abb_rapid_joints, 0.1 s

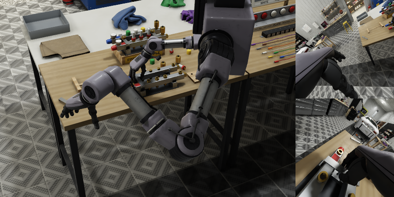R joints -11 35 98 56 -53 -37, 405 -399 77, 1 1 -100, 84 55 2, 18, tips 15 29 124, 22 62 125, 5 62 125, -12 43 56, -28 40 50. L joints 23 63 119 80 -86 -3, 480 400 458, 0 0 -100, -82 57 0, 96, tips 15 12 123, 26 -105 124, 5 -106 125, -16 -106 122, -40 -102 103. Torso joints 704. Base. Camera 150 1390 1335, 9 -79 -61, -99 -11 -1
T_ROB_R: MoveAbsJ [-11.4,35.0,98.2,56.0,-53.0,-36.7], vmax, fine, tool0;
T_ROB_R: g_MoveTo 17.6;
T_ROB_R: Set_thumb [14.8,29.2,124.1];
T_ROB_R: Set_index [21.8,62.1,125.3];
T_ROB_R: Set_middle [5.0,61.5,124.9];
T_ROB_R: Set_ring [-11.8,42.8,55.8];
T_ROB_R: Set_little [-27.8,40.2,50.3];
T_ROB_L: MoveAbsJ [23.0,62.7,118.9,80.1,-86.2,-3.4], vmax, fine, tool0;
T_ROB_L: g_MoveTo 96.0;
T_ROB_L: Set_thumb [15.0,12.0,123.1];
T_ROB_L: Set_index [25.9,-105.4,124.4];
T_ROB_L: Set_middle [5.0,-106.2,125.3];
T_ROB_L: Set_ring [-16.1,-106.3,121.7];
T_ROB_L: Set_little [-39.7,-102.0,103.2];
Set_torso [703.6];
Set_base [0.0,0.0,0.0];

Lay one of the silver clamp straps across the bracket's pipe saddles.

T_ROB_R: MoveAbsJ [-11.3,34.8,98.0,56.0,-53.1,-36.9], vmax, fine, tool0;
T_ROB_R: g_MoveTo 18.8;
T_ROB_R: Set_thumb [14.9,28.7,123.9];
T_ROB_R: Set_index [21.8,63.0,125.3];
T_ROB_R: Set_middle [5.0,62.5,124.9];
T_ROB_R: Set_ring [-11.7,42.9,55.8];
T_ROB_R: Set_little [-27.4,39.8,50.7];
T_ROB_L: Set_thumb [15.0,11.9,123.1];
Set_base [0.3,0.0,0.0];
